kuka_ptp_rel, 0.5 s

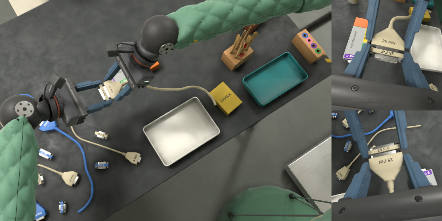R joints 97 17 -91 92 -76 48 -11, 789 256 159, 8 69 -72, 99 -12 0, 54. L joints 99 61 -99 94 150 -67 103, 794 294 156, -9 -85 -52, -99 11 0, 53. Torso joints 488. Camera 477 312 915, 23 -17 -96, -58 -81 0

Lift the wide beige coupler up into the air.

R: PTP_REL {A1 -0.17, A2 0.78, A3 0.30, A4 0.45, A5 0.63, A6 0.82, A7 -1.29}
R: GRIP(43.8)
L: PTP_REL {A1 0.12, A2 0.04, A3 -0.07, A4 0.14, A5 -0.30, A6 0.23, A7 0.26}
L: GRIP(43.1)
